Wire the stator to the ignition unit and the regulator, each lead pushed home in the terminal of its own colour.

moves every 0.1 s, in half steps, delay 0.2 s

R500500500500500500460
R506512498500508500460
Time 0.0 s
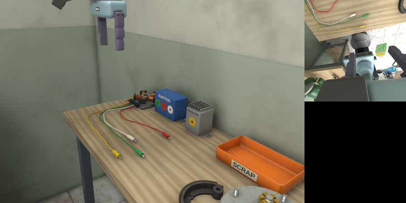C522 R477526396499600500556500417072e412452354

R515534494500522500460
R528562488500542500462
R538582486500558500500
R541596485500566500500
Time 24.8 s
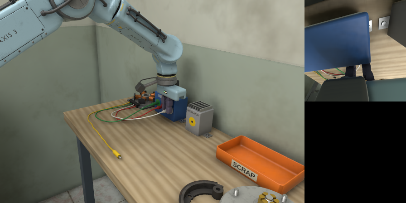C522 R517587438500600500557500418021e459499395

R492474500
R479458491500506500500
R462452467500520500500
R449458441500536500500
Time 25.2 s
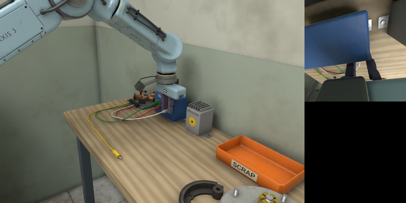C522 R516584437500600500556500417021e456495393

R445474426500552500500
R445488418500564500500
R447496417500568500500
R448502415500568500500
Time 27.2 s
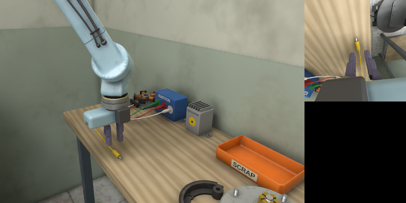C522 R483587386500600500418500442021e436470381

R498542501
R499532498
R500520500
R500508500
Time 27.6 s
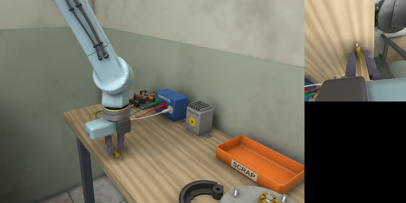C522 R483595386500600500418500442021e441474383

hold
hold
hold
R500500500500500500479
hold
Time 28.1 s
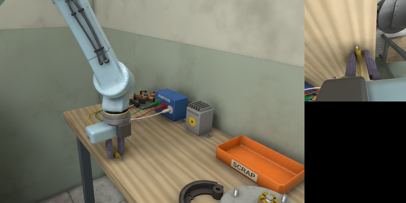C522 R483596386500600500418500442021e442474383

hold
hold
hold
hold
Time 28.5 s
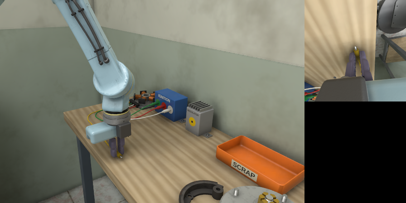C522 R483596386500600500418500442010e442474383

R501490502
R503474503
R517458508500492500500
R536450517500478500500
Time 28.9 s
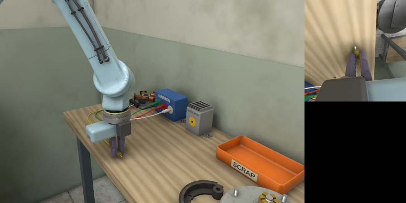C522 R484593387500600500418500442010e440473383

R553454527498462501500
R563468533498446501500
R570482537500434500500
R572492539500432500500
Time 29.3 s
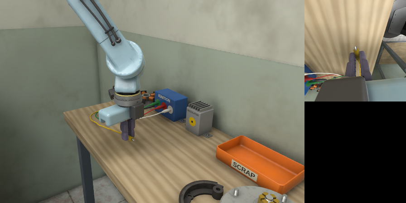C522 R494584392500600499437499422010e440472382

R573500540500432500500
R571506541500432500500
R571508539500432500500
R571512539500432500500
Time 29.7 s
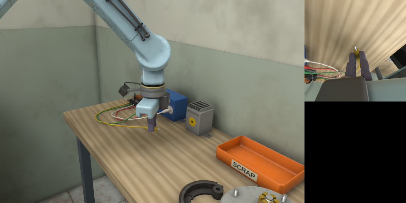C522 R510583401500600499484499401010e451479381

R566514538500432500500
R557514534502432499500
R545512527501438498500
R529510517499454498500
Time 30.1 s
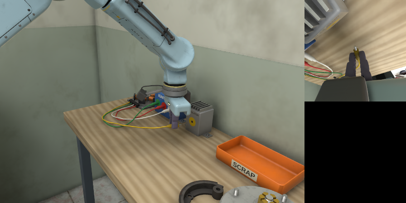C522 R524586409500600500535500406010e462490380

R515506510500472500500
R505502505500488500500
hold
hold
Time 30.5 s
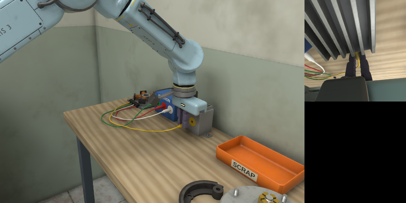C522 R528587411500600500556500417010e466494380

hold
R508500506
R516498512
R516500512
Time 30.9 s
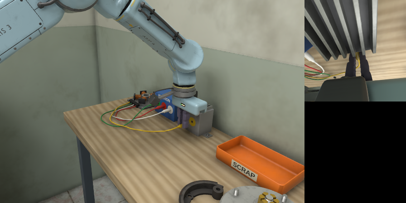C522 R529587412500600500556500417010e466494380

R515500510
R513500509
R515500508
R517500510
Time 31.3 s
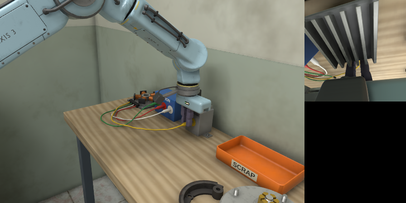C522 R531587414500600500556500417010e468498381

R518500512501498498500
hold
hold
R505500503
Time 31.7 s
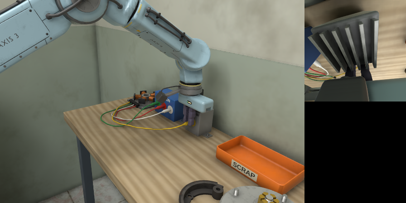C522 R533587415499600499556500417010e469500382

R499500498
R498500499
R498500499
hold
